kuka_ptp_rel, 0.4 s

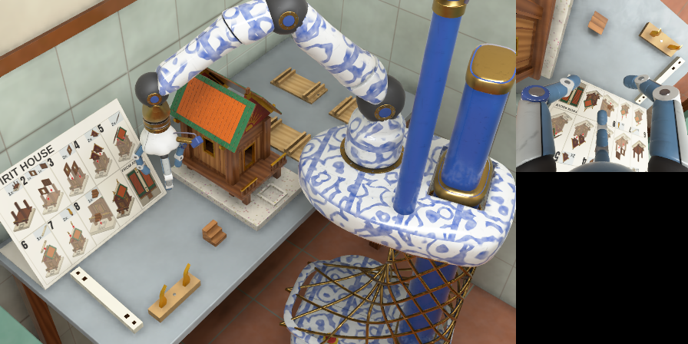R joints -27 37 8 88 -6 55 -35, 497 276 234, 0 0 -100, 32 95 0, 71, tips 0 -44 147, 38 22 146, -37 22 146. Torso joints 573. Base. Camera -162 1260 1408, 27 -65 -71, -92 -39 0

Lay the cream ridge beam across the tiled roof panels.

PTP_REL {A1 -6.00, A2 13.11, A3 -0.67, A4 -10.52, A5 -1.43, A6 -2.54, A7 5.80}
GRIP(71.4)
